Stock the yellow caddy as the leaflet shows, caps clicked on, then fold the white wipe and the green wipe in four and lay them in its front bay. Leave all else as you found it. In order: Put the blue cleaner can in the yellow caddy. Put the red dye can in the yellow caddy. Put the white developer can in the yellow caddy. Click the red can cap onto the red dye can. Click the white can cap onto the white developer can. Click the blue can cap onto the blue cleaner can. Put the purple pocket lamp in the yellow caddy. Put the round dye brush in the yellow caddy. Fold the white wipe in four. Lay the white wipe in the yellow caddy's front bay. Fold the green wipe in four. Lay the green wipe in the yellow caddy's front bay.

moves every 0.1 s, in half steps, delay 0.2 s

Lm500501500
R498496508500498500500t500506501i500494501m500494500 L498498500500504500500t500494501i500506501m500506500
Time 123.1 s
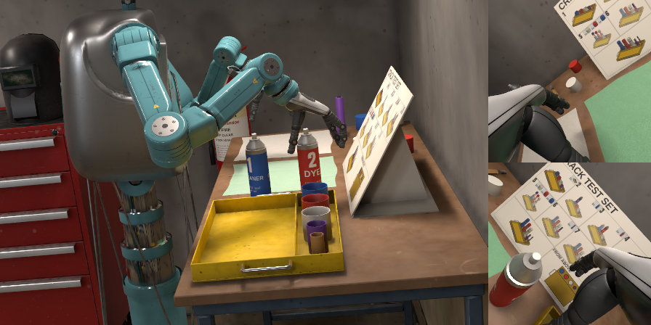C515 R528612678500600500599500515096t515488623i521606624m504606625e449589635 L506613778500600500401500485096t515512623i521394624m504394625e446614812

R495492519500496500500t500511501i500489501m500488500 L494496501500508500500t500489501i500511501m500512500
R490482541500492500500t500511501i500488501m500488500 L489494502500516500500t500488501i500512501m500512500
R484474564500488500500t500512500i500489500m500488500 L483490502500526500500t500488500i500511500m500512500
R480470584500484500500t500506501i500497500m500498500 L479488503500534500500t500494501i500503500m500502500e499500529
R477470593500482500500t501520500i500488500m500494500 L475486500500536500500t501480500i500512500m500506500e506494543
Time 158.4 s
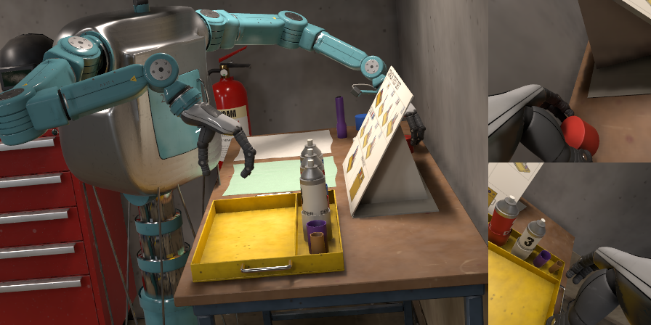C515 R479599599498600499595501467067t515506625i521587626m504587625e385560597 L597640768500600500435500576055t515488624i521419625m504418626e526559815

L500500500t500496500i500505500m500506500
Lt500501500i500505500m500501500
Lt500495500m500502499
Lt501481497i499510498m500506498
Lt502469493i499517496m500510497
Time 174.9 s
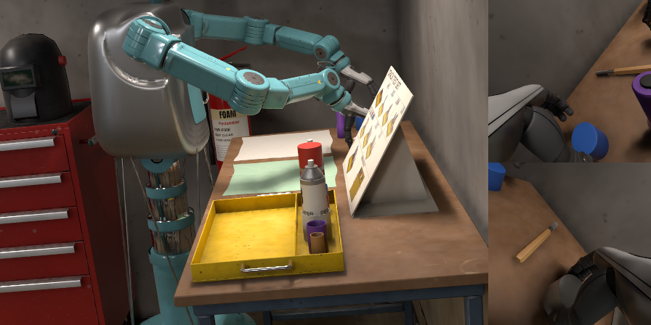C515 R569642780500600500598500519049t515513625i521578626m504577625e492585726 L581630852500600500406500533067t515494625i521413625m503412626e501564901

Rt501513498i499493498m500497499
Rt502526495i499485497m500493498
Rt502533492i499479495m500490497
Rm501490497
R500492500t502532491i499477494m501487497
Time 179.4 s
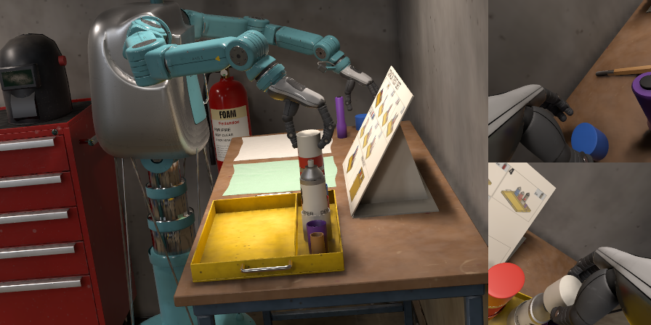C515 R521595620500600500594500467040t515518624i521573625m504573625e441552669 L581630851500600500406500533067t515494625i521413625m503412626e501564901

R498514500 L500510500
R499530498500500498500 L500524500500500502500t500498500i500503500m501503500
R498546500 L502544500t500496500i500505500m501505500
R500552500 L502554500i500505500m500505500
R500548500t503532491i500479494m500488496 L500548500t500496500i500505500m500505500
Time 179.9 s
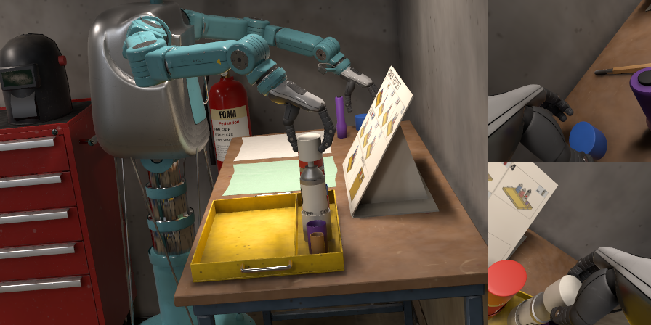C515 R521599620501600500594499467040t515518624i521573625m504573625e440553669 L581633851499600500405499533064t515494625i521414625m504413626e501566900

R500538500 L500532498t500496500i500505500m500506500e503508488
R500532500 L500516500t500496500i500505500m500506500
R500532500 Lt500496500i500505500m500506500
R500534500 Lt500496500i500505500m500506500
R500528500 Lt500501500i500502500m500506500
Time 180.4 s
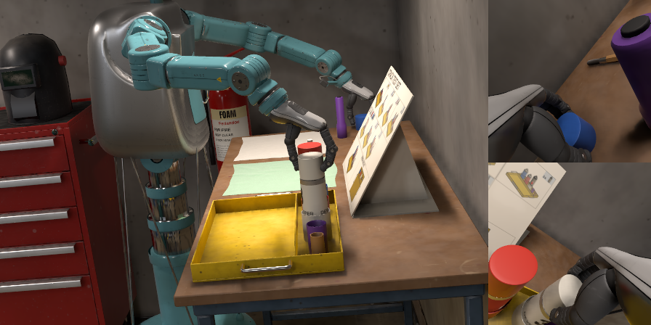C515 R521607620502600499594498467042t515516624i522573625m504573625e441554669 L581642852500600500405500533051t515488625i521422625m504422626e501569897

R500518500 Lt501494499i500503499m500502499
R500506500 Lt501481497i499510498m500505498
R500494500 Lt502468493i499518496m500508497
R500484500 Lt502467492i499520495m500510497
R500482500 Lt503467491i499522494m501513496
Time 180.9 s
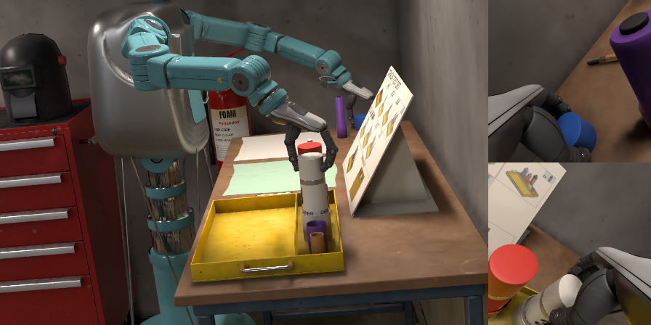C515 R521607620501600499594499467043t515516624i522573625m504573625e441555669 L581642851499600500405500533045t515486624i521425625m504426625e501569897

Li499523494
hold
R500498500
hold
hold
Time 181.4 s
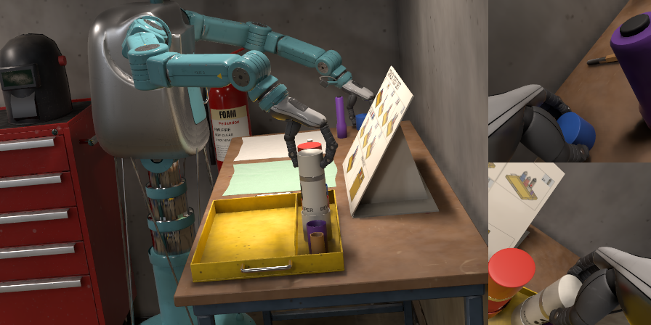C515 R521605620501600500594499467043t515515624i522573625m504573625e441554669 L581642851499600500405500533040t515482624i521427625m504428625e501569897

R500502500
R500506500t502527494i499483496m500492498
R500510500t501509499i500494499m500497499
R500510502t500499500i500501500m500501500
Rt500499500i500501500
Rt500499500i500502500m500502500
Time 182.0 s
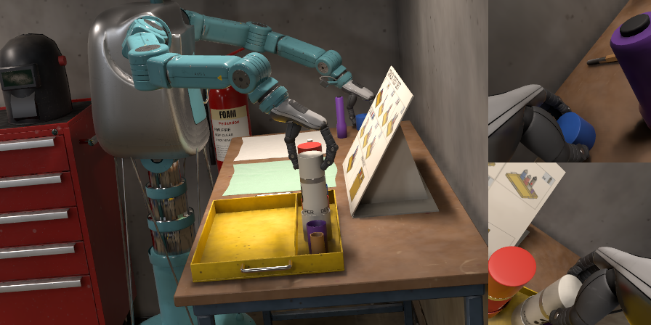C515 R521606619501600500594499467044t515514624i522574625m504573625e441554669 L581642851499600500406500533040t515482624i521427625m504428625e501569897

Rt500499500i500502500m500502500
Rt500496500i500505500m500506500
Rt500493500i499511500m500511500 Lt502469491i500521494
Rt500493500m500510500
Rt500496500
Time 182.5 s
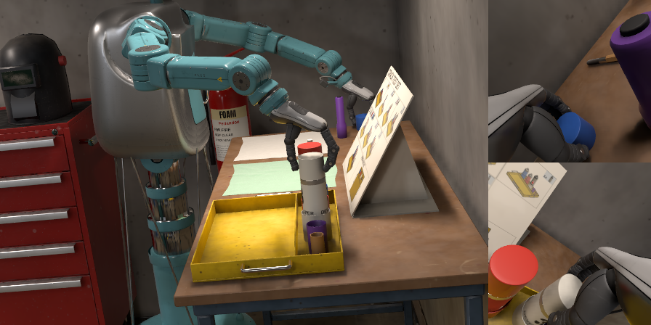C515 R521607620501600500594499467054t515510625i522580625m504579625e441554669 L581642851499600500406500533040t515482624i521427625m504428625e501569897

Rt500499500
R500492500 L500492500
R500478500 L500478500
R501458506t501505500i500495500m501494500 L495458511
R503442521500498500500t501511500i500489500m501489500 L487440530
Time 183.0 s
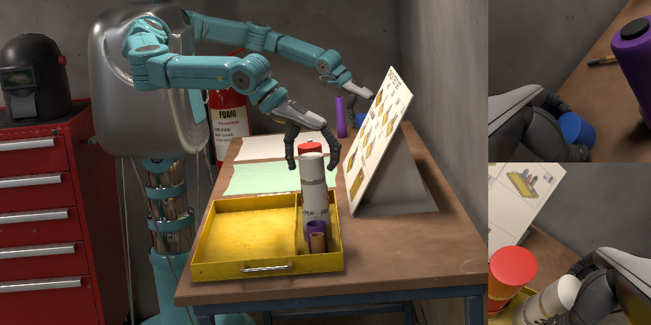C515 R521605620501600500594499467067t515505625i521588625m504587625e440554669 L581640851499600500406500533040t515482624i522427625m505428625e501568898

R509440549500494500500t500512500i500488500m500489500 L476434550
R514456579500492500500t500509500i500495500m500495500 L467442566
R519474601500490500500t500503500i500497500m500497500 L468456564
R519488608500488500500t500499500m500499500 L476472548
R521498610502488500500t500504499i500494499m500497499 L488486526
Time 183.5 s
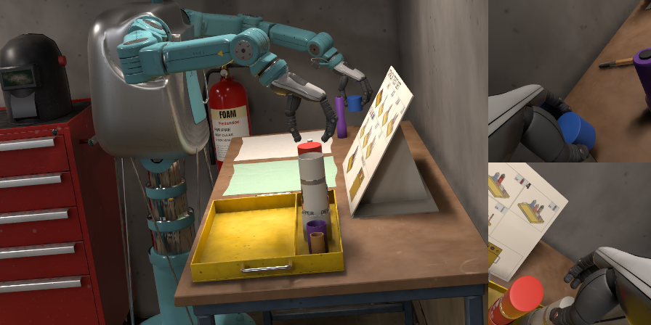C515 R524593632501600499596499471044t515518625i521576625m504576625e436550668 L575626862500600500405500533040t515482624i522427625m505428625e496562909

R521504608502488500500t500502500i500499500m500499500 L496494509
R521508610502488500500t500501500
R521508610502488500500m500501500 L500500500
R521508610502488500500
R519508610500488500500
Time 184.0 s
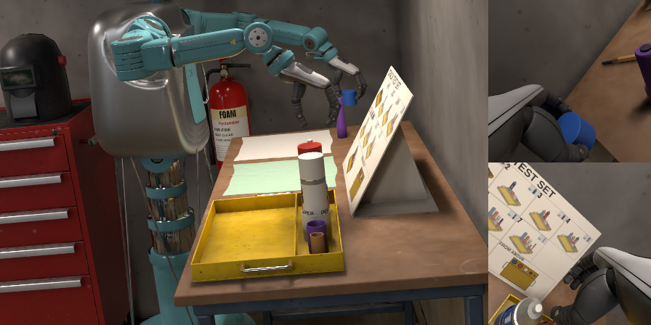C515 R529593664501600499598499482040t515519624i521574625m504574625e433549668 L573623867500600500406500533040t515482624i522427625m505428625e491559915

R519508610500488500500
R519508608502488500500
R521508608502488500500e547524509
R521508610500488500500e554524513
R521508610500488500500
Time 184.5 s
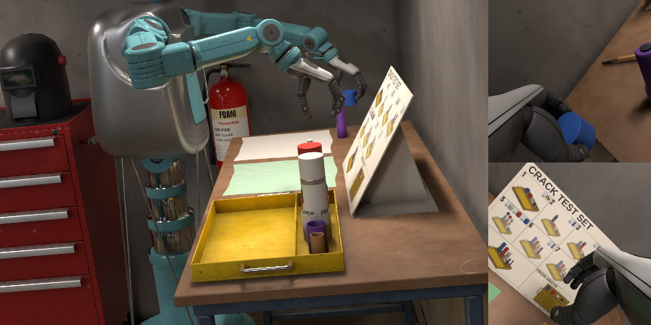C515 R535596692501600500600499493041t515519624i521574625m504575625e442554669 L573624867499600500405500533040t515482624i522427625m505428625e491560915

R521510610500488500500
R521510608500488500500
R519508610500488500500
R519508610502488500500
R519508610502488500500
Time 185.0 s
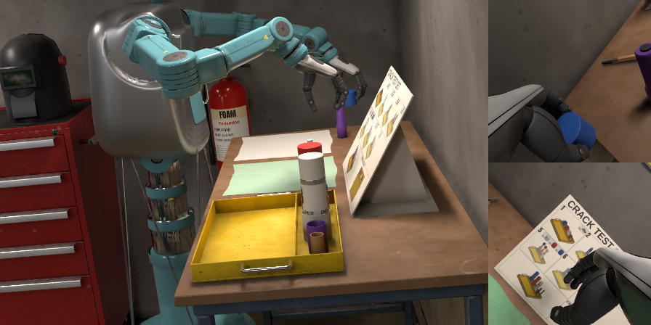C515 R540598721501600499600499503041t515519624i521574625m504575625e459563675 L573624867499600500405500533040t515482624i522427625m505428625e491560915

R521508608500488500500e572520550
R521508610500488500500e571516556
R521508610500488500500e567516562
R519510610500488500500
R519508610500488500500
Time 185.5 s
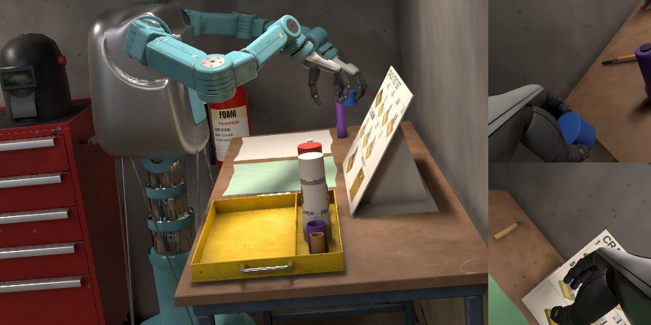C515 R545600750500600500599500514041t515519624i521574625m504575625e478568690 L573623867499600500405500533040t515482624i522427625m505428625e491559915

R519508610500488500500
R521508608500488498500
R521508608500488498500
R519508610502488500500e544500583
R519508610502488500500e539496586
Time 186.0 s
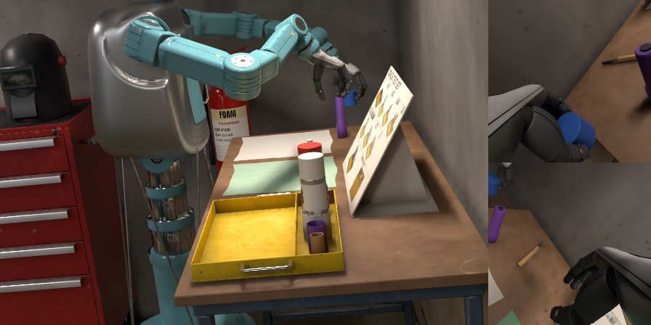C515 R550602776500600500597500524041t515519624i521574625m504575625e490571706 L573624867499600500405499533040t515482624i522427625m505428625e491559915

R521508610500488498500e532494590
R521508610500488498500
R519508610500490498500
R519510610500490498500
R519514608500488500500e510478595
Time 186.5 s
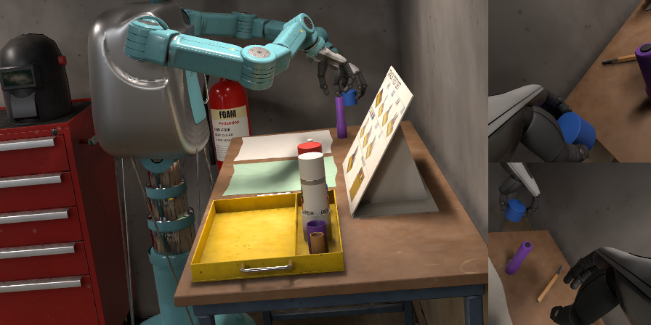C515 R556604807500600500594500535041t515519624i521574625m504575625e500570735 L573623867499600500405500533040t515482624i522427625m505428625e491560915

R518518603502488500500e509458591
R517516584502490499500e504456575
R511512558e499466555
R507508531e498480533
R505504512
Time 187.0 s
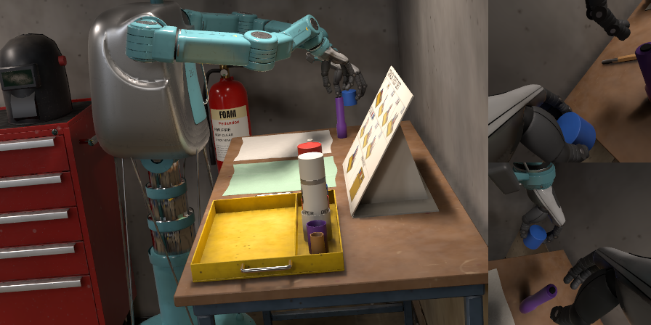C515 R560608831499600500590501543041t515519624i521574625m504575625e502561757 L573624867499600500405500533040t515482624i522427625m505428625e491560915

hold
R500500500500498500500
hold
hold
R500510500
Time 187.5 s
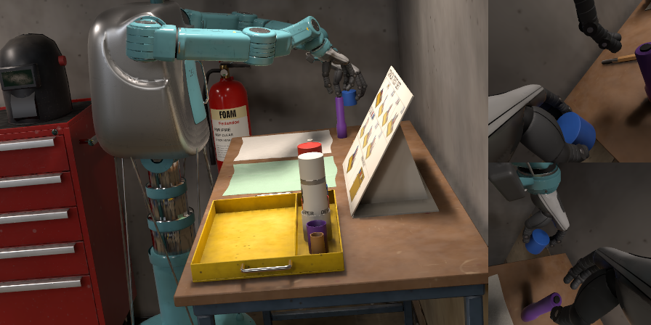C515 R560609832500600500590500543041t515519624i521574625m504575625e501560759 L573624867499600500406500533040t515482624i522427625m505428625e491560915

R500522500t500503500i500497500m500498500e500504500
R500538500t500505500i500495500m500496500e498512501
R502548500500500498500t500505500i500495500m500496500e495520503
R500546500t500505500i500495500m500496500
R500532500t500504500i500495500m500496500
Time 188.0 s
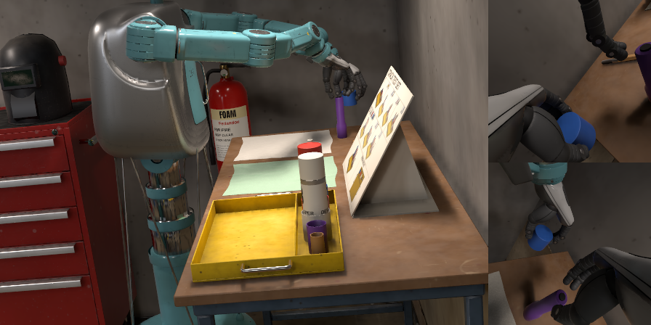C515 R561616832500600500590500543033t515523624i521570625m504571625e501563759 L573624867499600500406500533040t515482624i522427625m505428625e491560915

R500516500t500504500i500495500m500496500
Rt500504500i500495500m500496500
R500500500t500505500i500495500m500496500
Rt499500500i500499500m500496500
Rm500496500
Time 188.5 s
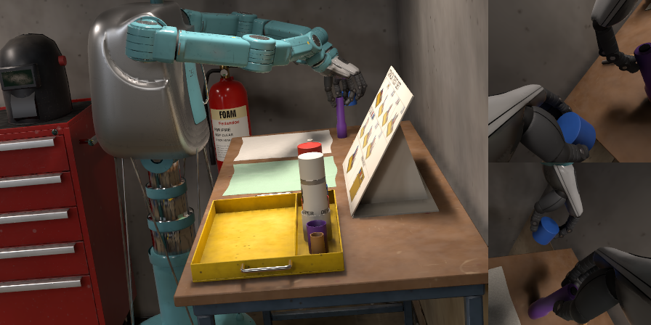C515 R561620832500600500590499543022t515528625i521564626m504566625e500565759 L573624867499600500405500533040t515482624i522427625m505428625e491560915

Rm500496500
Rm500495500
Rt501506499i500496499m500500499
Rt501513497i500492498m500499499
R500492500t502519495i500489497m500497498 L495496495t503473493i499518495m499510497
R500476500t501513497i500492498 L489488487t503476494i499516496m499509498
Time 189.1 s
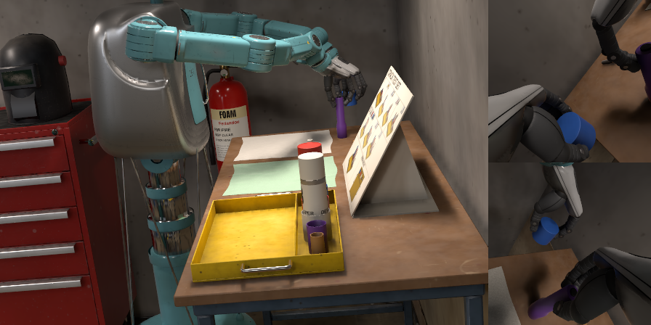C515 R561620832501600500590499543020t515527625i521562625m504562625e500565759 L573624867499600500406500533040t515482624i522427625m505428625e491560915

R499452485i499492497 L476472473t502478495i499515496m500508498
R499432463t501511497 L459458457t502479496i499514497m500507499e493476511
R501424436t501513496i499491497e517456428 L446446444t501480496i499513497
R502430416t501515496i499490497m500495498e515456413 L441440436t501481496m500506498
R502440406t502517495i499489496e507466405 L439438436
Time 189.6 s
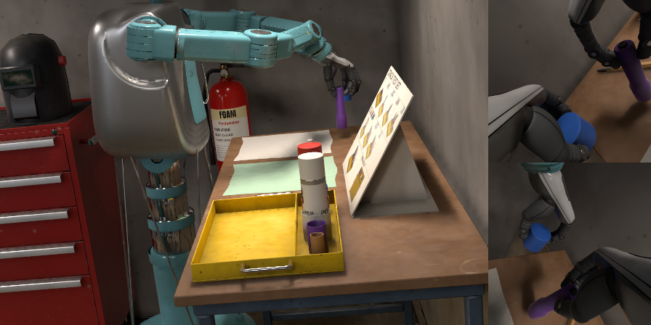C515 R561607826501600500590499543018t515529624i521562625m504562625e503559750 L565615859500600500406500533041t516483624i521427625m503428626e490556917

R503440402e499474409 L439438436t501482497i500512498m501506498
R501440402t502516495e493472412 L441440438
R501438402e487472417 L443442439502502500500
R501440402e482472420 L453450449
R503440402e479472425 L466466463
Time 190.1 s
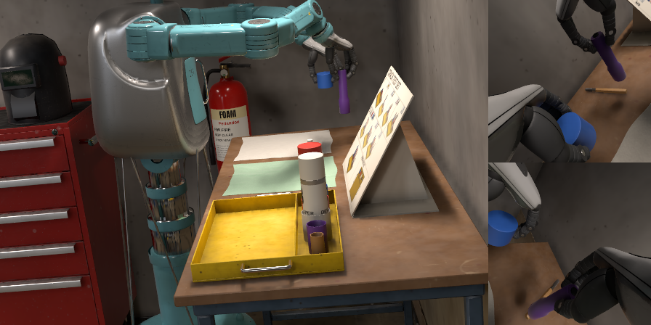C515 R561593803501600500590499543017t515530624i521562625m504562625e503552731 L551601844500600500405500533042t515484624i521427625m504428625e491551916

R503440404e476474430 L480482479m500505499
R503438404e471474433
R503440404
R502442408
R500452422
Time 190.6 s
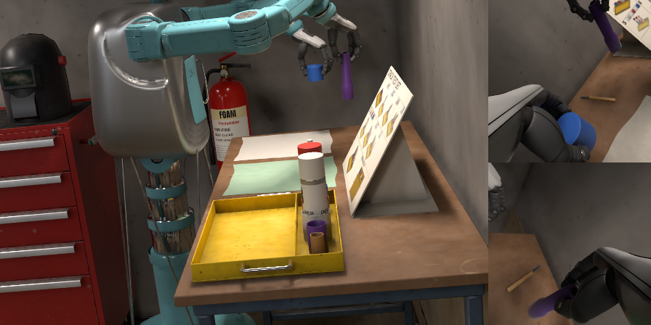C515 R562576775501600501590499543017t515530624i521562625m504562625e496544708 L544594837500600501406500533042t515484624i521427625m504427626e494548913

R501464445
R502480467
Lt500482497
R500498498
hold
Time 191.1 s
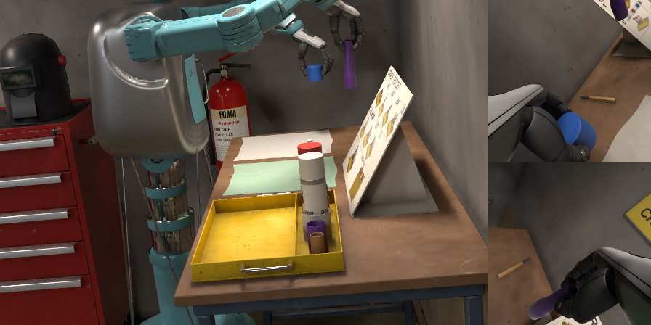C515 R562568762500600500590499543017t515530624i521562625m504562625e492542702 L545595837500600501406500533042t515484624i521427625m504427626e494548913

hold
L497498485t502473494i499517495m500509497
L496500464t503467491i499521494m500511496
L494500433t503466491i499522494m501513497
L492502407m501512497
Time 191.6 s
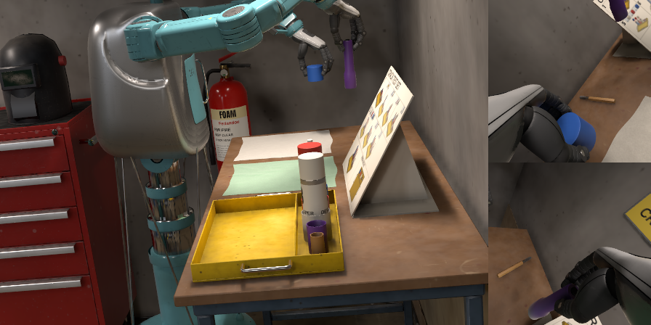C515 R562568762500600500590500543017t515530624i521562625m504562625e492542702 L544595834500600501406500533041t514484624i521428625m503428625e496548911

L489500392498498500500
L490500390e550498405
Rt501516495m501494498 L487500392e543496401
L490500399e533498405
L492500422e522500427
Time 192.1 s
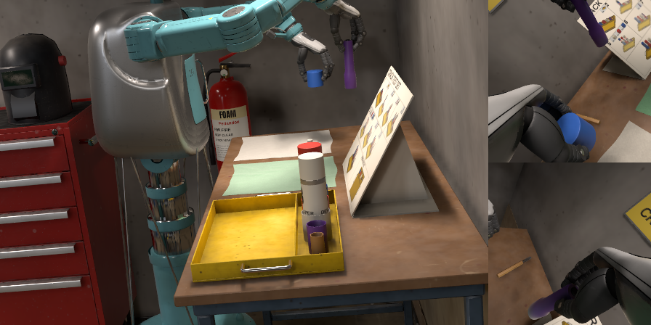C515 R562568762500600500590500543017t515530624i521562625m504562625e492542702 L542595807500600500405500532040t515483624i521428625m504428626e509548889

L494502449
L497500477
hold
L500500500
hold
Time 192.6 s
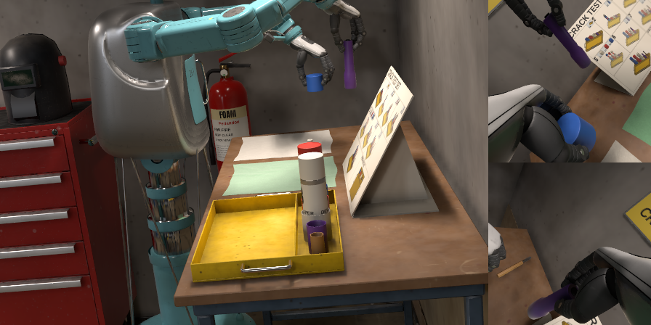C515 R562568762500600500590500543017t515530624i521562625m504562625e492542702 L540595795500600500405500532040t515483624i521428625m504428626e512548877

hold
B501497497
B505490487
B511479474
B516467460
B520458449
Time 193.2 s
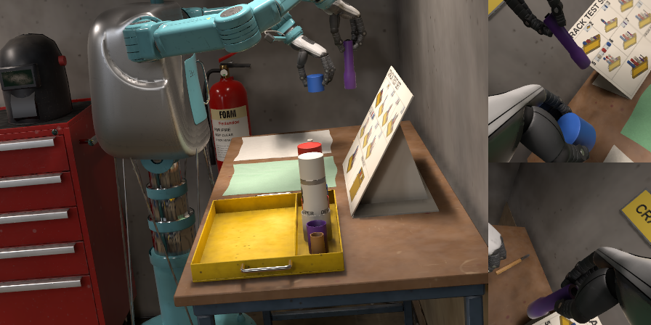C515 R562568756501600500591500541017t515530624i521562625m504562625e491542699 L541595790500600499406500535040t515483624i521428625m504428626e514549874

B523451441
B525446435
B526443431
B526442430
B524444433
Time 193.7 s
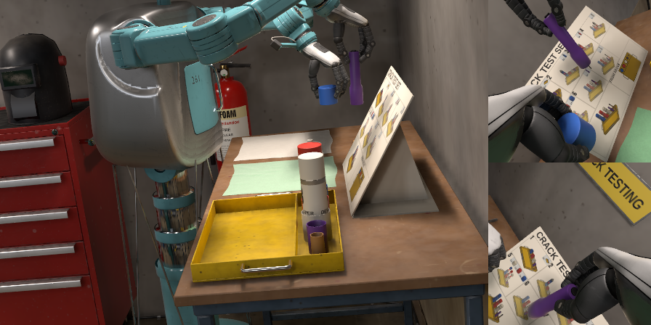C515 R557568699500600500598500520017t515530624i521562625m504562625e477542662 L544595737500600500416500554040t515483624i521428625m504428626e534549829

B522449438
B520456446
B517465456
B512475469
B507486482
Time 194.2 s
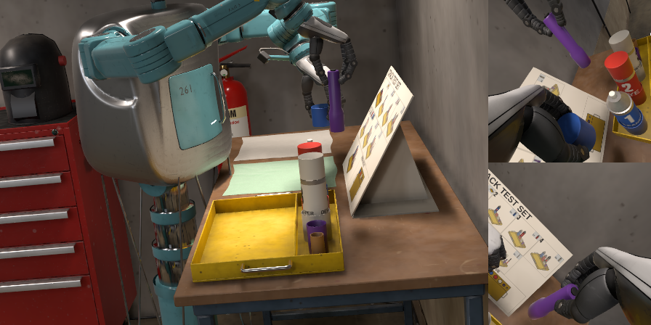C515 R535568636501600500600499495017t515529624i521562625m504562625e445542617 L532595676500600500432500573040t515483624i521428625m504428626e546548762

hold
hold
hold
hold
hold
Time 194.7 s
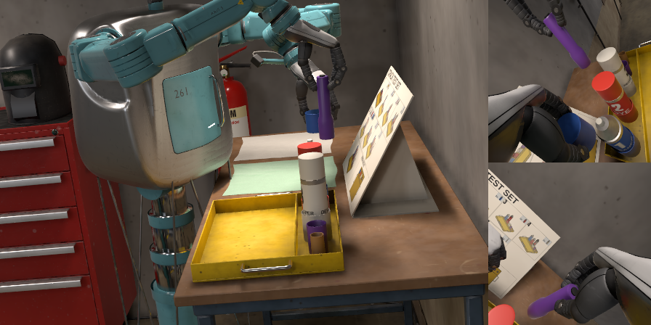C515 R532568631500600500600500492017t515529624i521562625m504562625e441542613 L530595670500600500434500575040t515483624i521428625m504428626e546548755

hold
hold
L494502490
L485506478500500502500
L477508470
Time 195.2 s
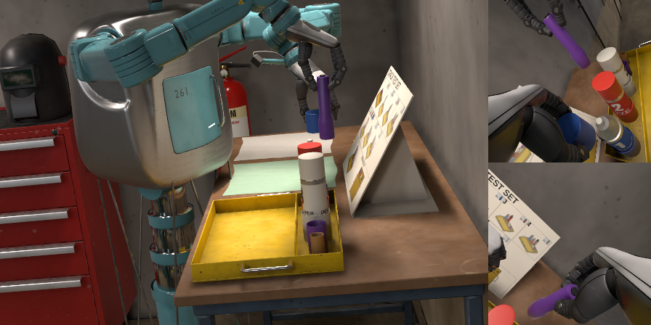C515 R532568630500600500600500492017t515529624i521562625m504562625e441542613 L529595669500600500434500575040t515483624i521428625m504428626e546549754

L473510467498500501500
L480520472
L488532483
L496542493500500502500
L498546500
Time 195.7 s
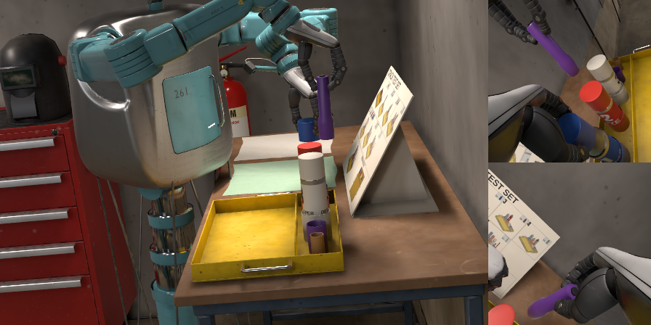C515 R532568630500600500600500492017t515529624i521562625m504562625e441542613 L524599662499600499434500575040t515483624i521428625m504428626e543551747

L502540500
L500532500e498512500
L500528502e498508500
L500534502
L500534502t504464490m501513496
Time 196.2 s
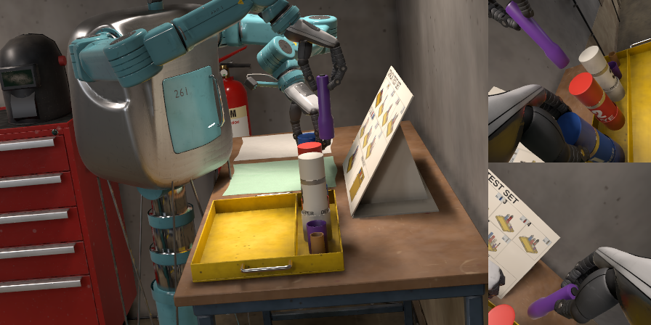C515 R531568630501600500600499492017t515529624i521562625m504562625e441542613 L524607661498600498434500575042t514485624i521427625m504428626e542556747

hold
L499520504
L497506503
L498494501
L498486501
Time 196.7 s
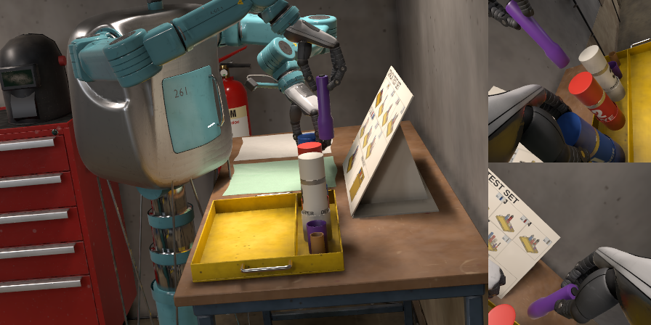C515 R531568630500600500600500492017t515529624i521562625m504562625e441542613 L524607661498600498434500575043t514486624i521428625m504428625e542556747

L498484501
hold
hold
hold
L500502500
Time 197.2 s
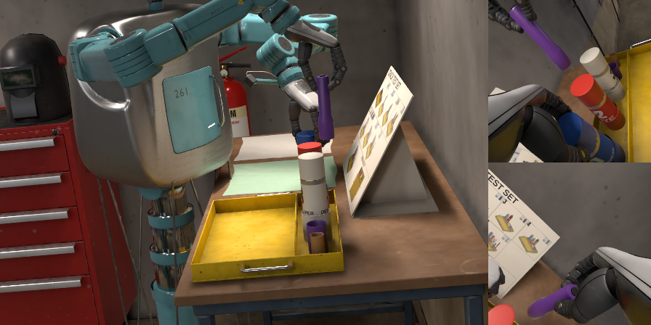C515 R532568630500600500600500492017t515529624i521562625m504562625e441542613 L524605661498600498434500576043t514486624i521428625m504428626e542555747

L500506500t502471494i499517496m500510497
L500510500t501490499i500506499m500503499
L500510500t500501500i500499500m500499500
Lt500501500i500499500
Lt500501500i500498500m500498500
Lt500501500i500498500m500498500
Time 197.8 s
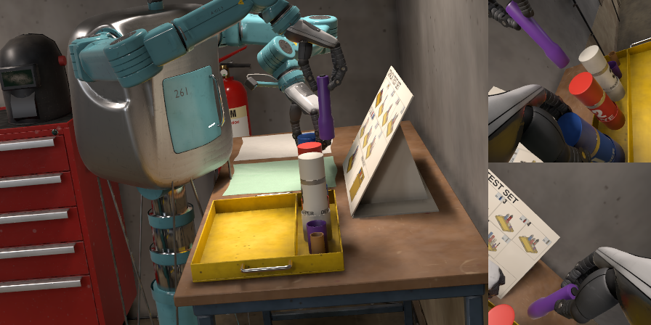C515 R532568630500600500600500492017t515529624i521562625m504562625e441542613 L524607661498600498434500575047t514489624i521426626m504427626e542556747

Lt500504500i500494500m500493500
Lt501508500i500489500m500488500
Rm500493497 Li500489500m500488500
Lt501502500
hold
L500496502t500498500
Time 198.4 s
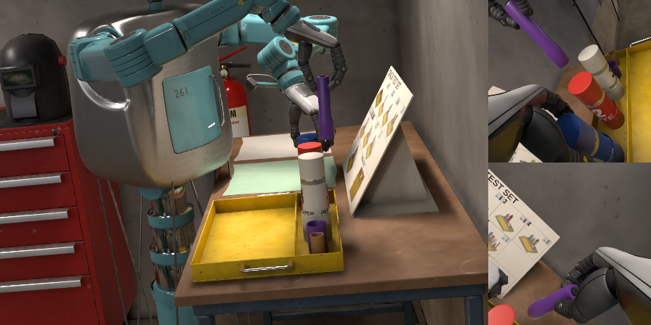C515 R532568630500600500600500492017t515529624i521562625m504562625e441542613 L524607661498600499434499575068t515496624i521414626m504413626e542556747

L500486502
L500472500
L500458500
L498456500e501470496
L500464500
